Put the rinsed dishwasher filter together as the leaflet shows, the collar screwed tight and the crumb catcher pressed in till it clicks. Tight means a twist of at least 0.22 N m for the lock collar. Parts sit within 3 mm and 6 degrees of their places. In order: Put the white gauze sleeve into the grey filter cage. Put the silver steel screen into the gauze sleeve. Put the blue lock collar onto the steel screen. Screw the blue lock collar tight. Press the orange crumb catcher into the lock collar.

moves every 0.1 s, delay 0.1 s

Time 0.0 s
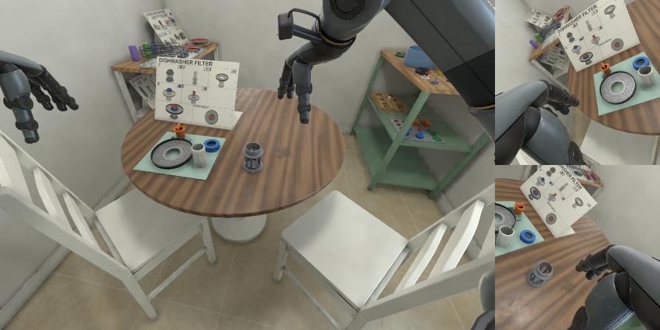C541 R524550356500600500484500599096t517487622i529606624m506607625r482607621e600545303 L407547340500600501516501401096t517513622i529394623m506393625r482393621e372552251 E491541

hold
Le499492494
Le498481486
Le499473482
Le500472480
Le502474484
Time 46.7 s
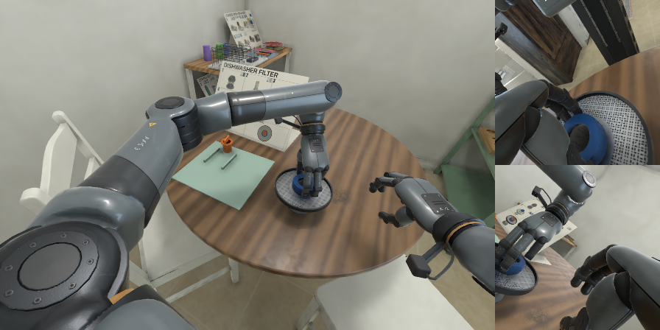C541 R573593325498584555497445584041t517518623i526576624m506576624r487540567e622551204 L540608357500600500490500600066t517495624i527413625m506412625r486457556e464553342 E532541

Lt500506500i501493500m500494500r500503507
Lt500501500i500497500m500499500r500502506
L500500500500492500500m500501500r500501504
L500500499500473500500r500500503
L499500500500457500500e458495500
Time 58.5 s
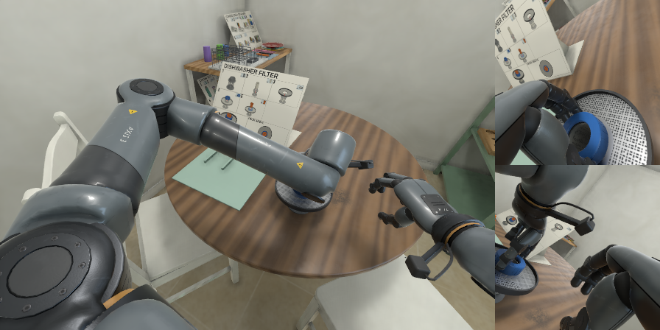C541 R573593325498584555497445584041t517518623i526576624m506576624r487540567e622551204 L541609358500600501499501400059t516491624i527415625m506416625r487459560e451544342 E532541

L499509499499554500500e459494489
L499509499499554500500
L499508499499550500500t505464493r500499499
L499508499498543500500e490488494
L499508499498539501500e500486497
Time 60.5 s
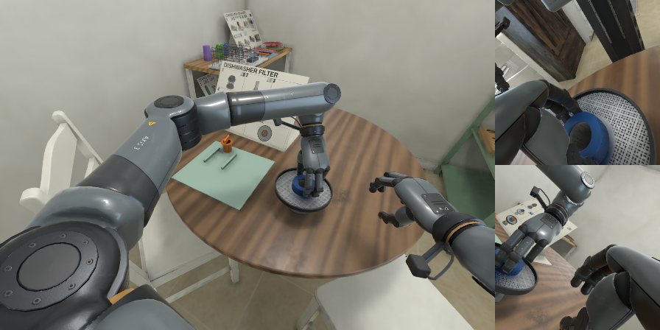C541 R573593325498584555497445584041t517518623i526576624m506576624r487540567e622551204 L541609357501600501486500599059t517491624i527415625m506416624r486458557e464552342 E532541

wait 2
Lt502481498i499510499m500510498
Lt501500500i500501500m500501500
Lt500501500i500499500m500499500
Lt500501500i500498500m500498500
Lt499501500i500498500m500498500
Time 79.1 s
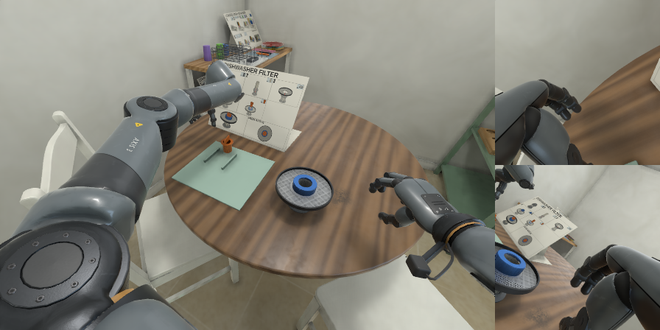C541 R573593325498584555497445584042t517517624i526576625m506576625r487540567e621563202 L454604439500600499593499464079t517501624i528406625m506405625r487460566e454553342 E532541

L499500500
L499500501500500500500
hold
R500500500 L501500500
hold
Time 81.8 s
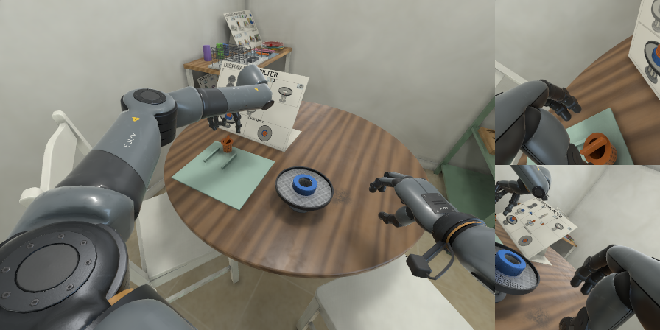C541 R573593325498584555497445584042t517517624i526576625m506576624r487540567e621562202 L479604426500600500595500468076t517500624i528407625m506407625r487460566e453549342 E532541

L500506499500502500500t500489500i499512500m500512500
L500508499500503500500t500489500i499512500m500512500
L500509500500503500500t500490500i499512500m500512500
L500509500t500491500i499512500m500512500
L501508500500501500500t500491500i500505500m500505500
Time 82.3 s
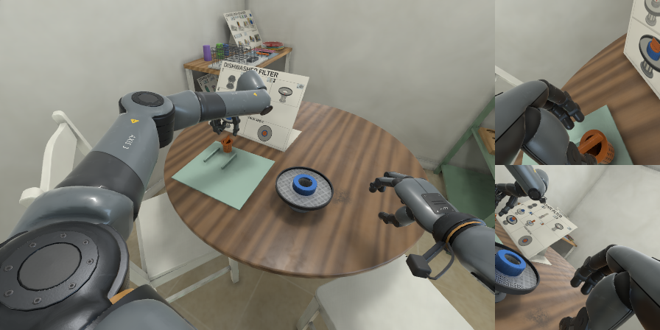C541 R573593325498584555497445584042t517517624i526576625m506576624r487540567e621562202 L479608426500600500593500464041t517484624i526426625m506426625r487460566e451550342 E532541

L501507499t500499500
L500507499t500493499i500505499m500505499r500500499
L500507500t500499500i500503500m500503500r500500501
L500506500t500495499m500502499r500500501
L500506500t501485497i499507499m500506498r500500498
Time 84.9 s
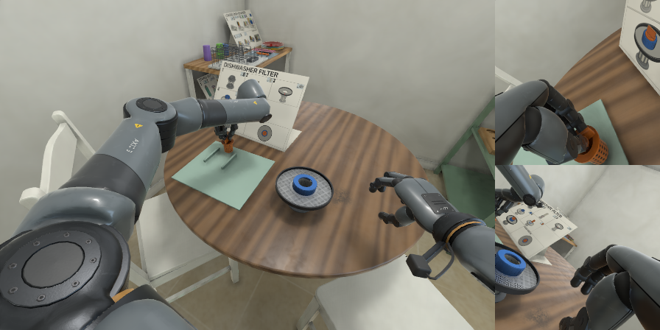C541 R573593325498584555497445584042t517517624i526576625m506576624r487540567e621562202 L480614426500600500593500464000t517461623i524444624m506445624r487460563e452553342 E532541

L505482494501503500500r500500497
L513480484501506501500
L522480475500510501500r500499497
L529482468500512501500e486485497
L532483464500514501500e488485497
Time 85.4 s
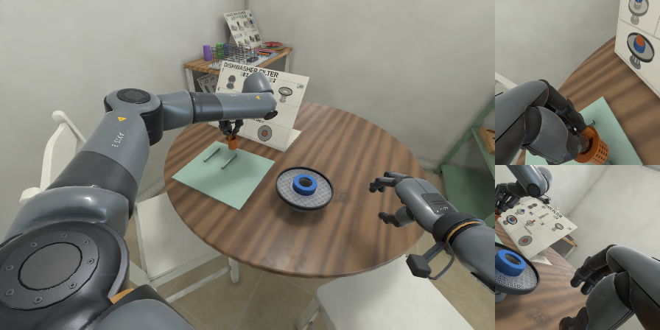C541 R573593325498584555496445584042t517517624i526576625m506576625r487540567e621562202 L487605418499600501589501454000t517461623i524444624m506445624r487459558e446549341 E532541

L533484462500514501500r500499499e491488497
L533484463499514501500e496491498
L534484463499514500500e497491498
L534484463500514500500e500492499
L533483463500514501500e505492500
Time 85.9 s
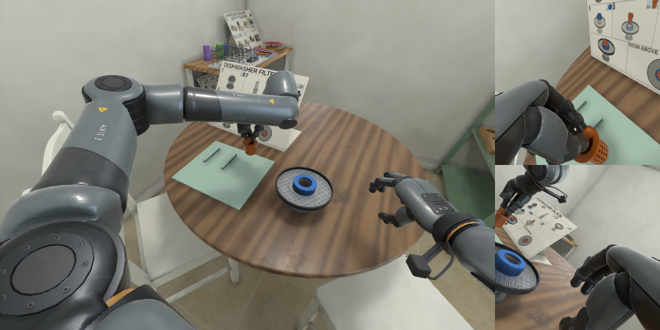C541 R573593325498584555496445584042t517517624i526576625m506576624r487540567e621562202 L504596398498600502574503432000t517461623i524444624m506445624r487458557e442543339 E532541

L533484463500514501500e506492500
L534484463500514501500
L533484463500514500500
L533483463500514500500e514493501
L533485463500515501500e516483499
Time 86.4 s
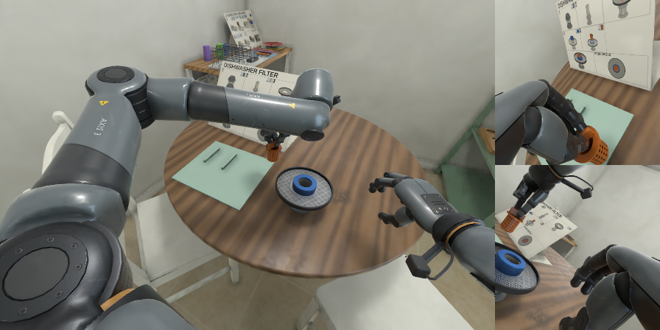C541 R573593325498584555497445584042t517517624i526576625m506576624r487540567e621563202 L522588378498600504553505416000t517461623i524444624m506445624r487458557e445539340 E532541

L533486464501515501500e518480498
L530493466500513500500e518481497
L525504471500510500500e516489498
L517512481500507500500
L509516491500504500500
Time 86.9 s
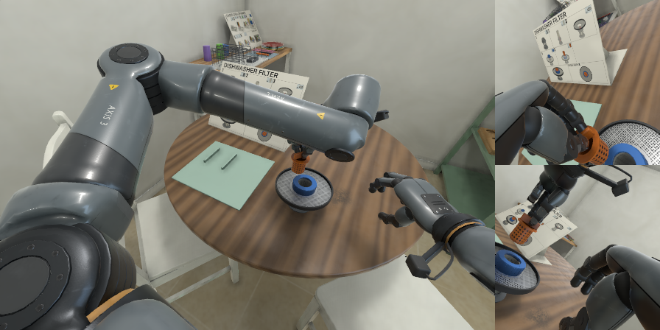C541 R573593325498584555497445584042t517517624i526576625m506576624r487540567e621562202 L538585361498600506532507406000t517461623i524444624m506445624r487458557e455531339 E532541

L503514497
hold
hold
hold
L503503499499500499500
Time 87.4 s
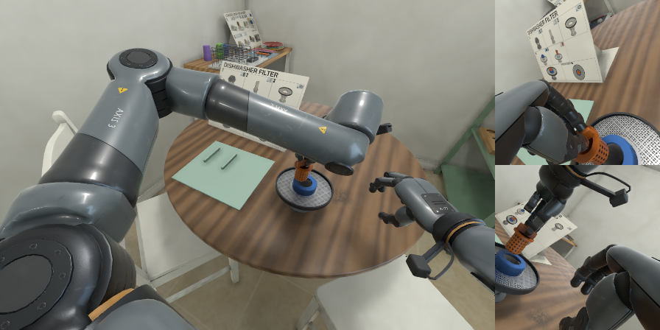C541 R573593325498584555496445584042t517517624i526576625m506576624r487540567e621562202 L539589359498600506530507405000t517461623i524444624m506445624r487458557e457533339 E532541

L506506499
L507507498499500499500
L507507498499500499500
L504507499
L501508500
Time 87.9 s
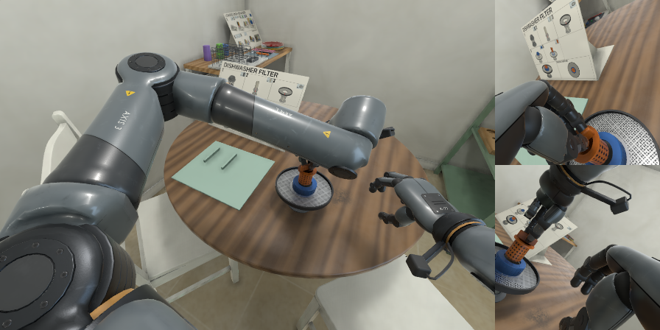C541 R573593325498584555497445584042t517517624i526576625m506576624r487540567e621562202 L542592359500600505530504405000t517461623i524444624m506445624r487458557e459534340 E532541

L500508500
L500507500
L500504500
hold
hold
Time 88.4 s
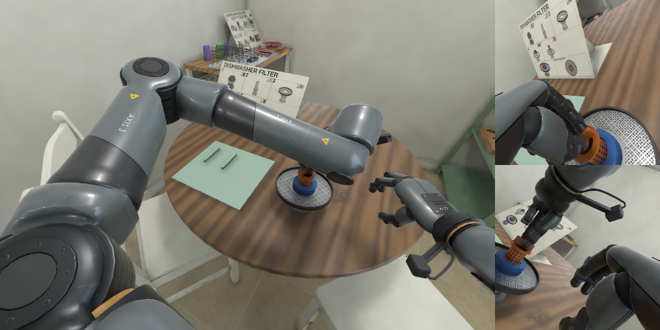C541 R573593325498584555497445584042t517517624i526576625m506576624r487540567e621562202 L542596359500600505530504405000t517461623i524444624m506445624r487458557e460536340 E532541

L499509499
L500518499
L500520500e503505501
L500517501
L500514500
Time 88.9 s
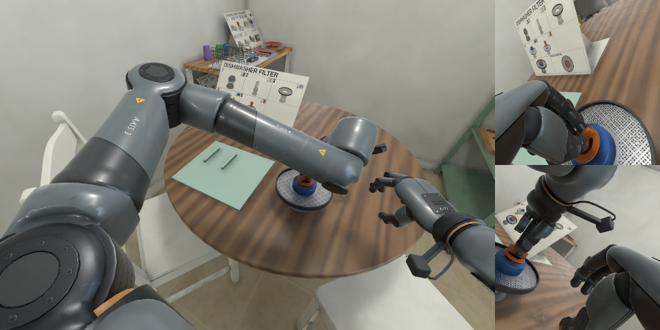C541 R573593325498584555497445584042t517517624i526576625m506576624r487540567e621562202 L542602359500600505530504405000t517461623i524444624m506445624r487458557e460538340 E532541

L499512500
L499515500
L499518500
L498518501
L498517501
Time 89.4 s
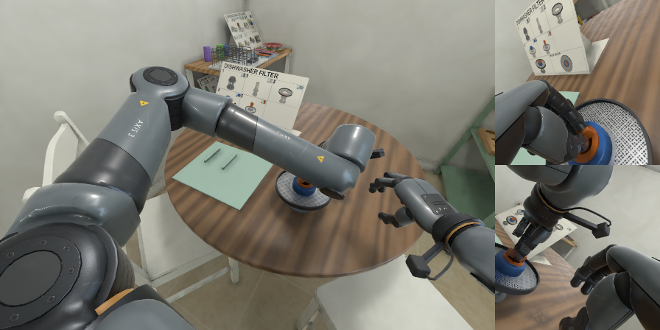C541 R573593325498584555496445583042t517517624i526576625m506576624r487540567e622563203 L543604359501600506530506405000t517461623i524444624m506446624r487458557e461540342 E532541

L499512501
L499506501
L499501501
L499497501
L499496501
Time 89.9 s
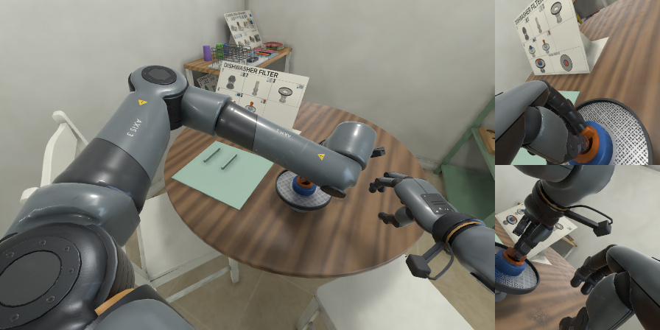C541 R573593325498584555497445584042t517517624i526576625m506576624r487540567e621562202 L543603359500600505530505405000t517461623i524444624m506445624r487458557e461539341 E532541

hold
hold
hold
hold
L500501500
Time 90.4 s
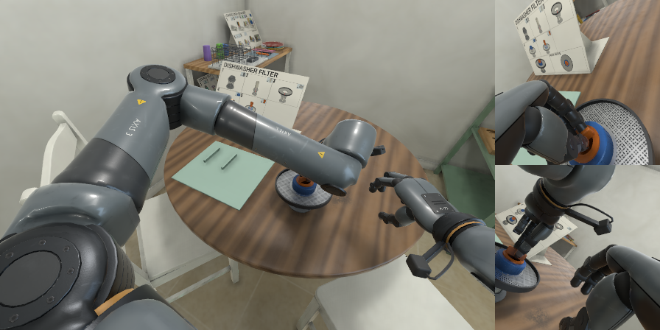C541 R573593325498584555497445584042t517517624i526576625m506576624r487540567e621562202 L542603359500600505530504405000t517461623i524444624m506445624r487458557e460539341 E532541

L500502500
hold
hold
Lt502484494i499509497m500508496
Lt500499500i500501500m500501500
Lt500501500i500499500m500499500
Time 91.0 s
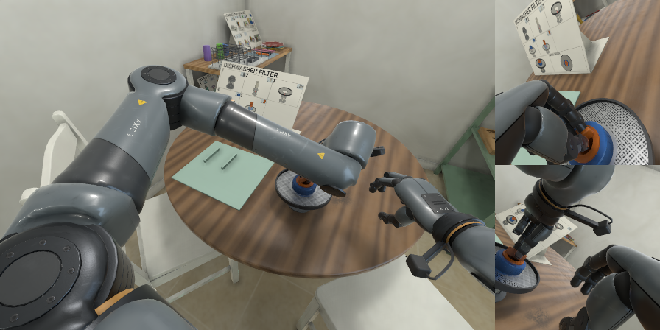C541 R573593325498584555497445584042t517517624i526576625m506576624r487540567e621562202 L542603359500600505530505405000t517461623i524444625m506445624r487458557e461539341 E532541

Lt500501500i500498500m500498500
Lt500501499i500498499m500498499
Lt500502500i500497500m500497500
Lt500507500i501494500m500493500r500501503
Lr500502506
Lr500502506
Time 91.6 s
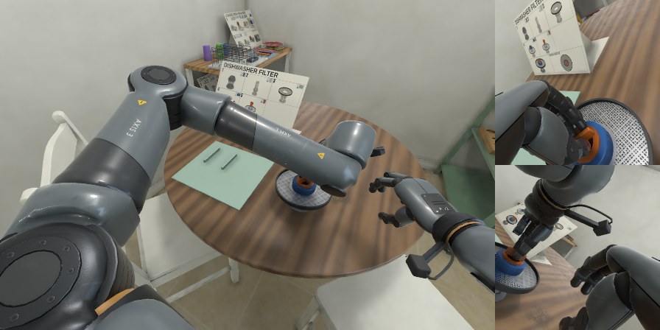C541 R573593325498584555497445584042t517517624i526576625m506576624r487540567e621562202 L542603359500600505530504405013t517468623i525438625m506439624r487459559e461539341 E532541

Lr500501506
L500496500m500499500r500500504
L499490500
L499483500
L498478500e496489498
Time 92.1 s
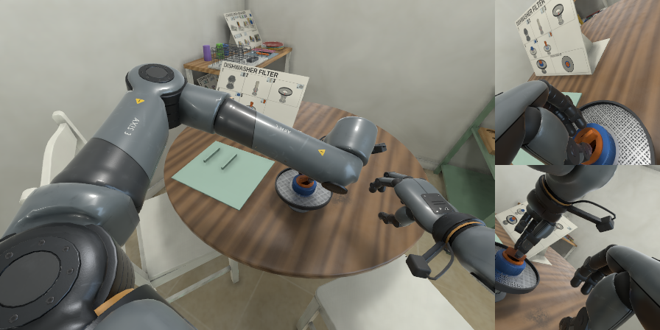C541 R573593325498584555497445584042t517517624i526576625m506576624r487540567e621562202 L542600359500600505530505405018t517471623i525436625m506436624r487460566e460538341 E532541

L491476502e488486497
L479475506
L467476510
L461478512
L461482511
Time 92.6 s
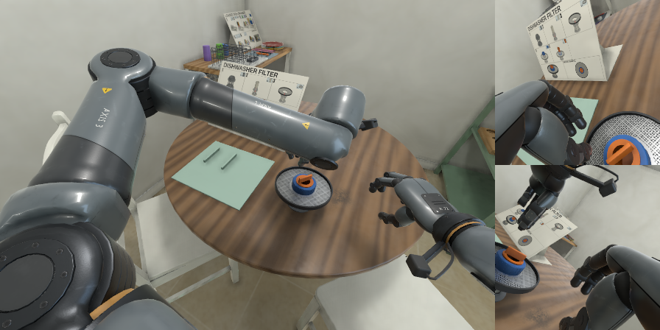C541 R573593325498584555497445584042t517517624i526576625m506576624r487540567e621562202 L532588362500600505530505405018t517471623i525436625m506436624r487460566e450532339 E532541

L465486510
L472489508
L480492506
L489495504
L496498502
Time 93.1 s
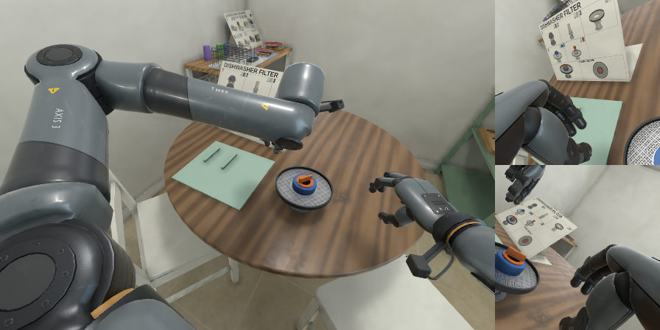C541 R573593325498584555496445584042t517517624i526576625m506576624r487540567e621562202 L517581366500600505530505405018t517471623i525436625m506436624r487460566e433530334 E532541

hold
L500500500
Le500496499
hold
hold
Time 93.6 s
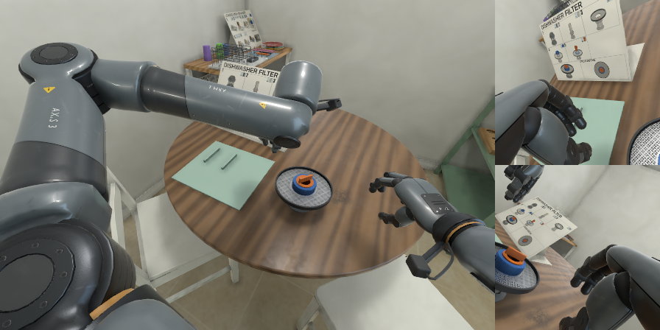C541 R573593325498584555496445584042t517517624i526576625m506576624r487540567e621563202 L516581367500600505530505405018t517471623i525436625m506436624r487460566e432530333 E532541

hold
hold
hold
hold
hold
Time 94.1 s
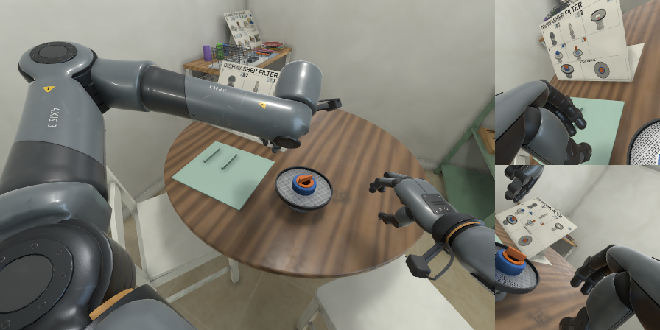C541 R573593325498584555497445584042t517517624i526576625m506576624r487540567e621563202 L516581367500600505530505405018t517471623i525436625m506436624r487460566e432529333 E532541

hold
hold
hold
hold
hold
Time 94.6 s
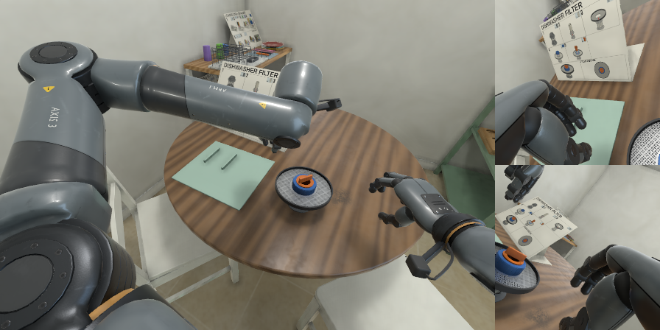C541 R573593325498584555497445584042t517517624i526576625m506576624r487540567e621563202 L516581367500600505530505405018t517471623i525436625m506436624r487460566e432529333 E532541

done
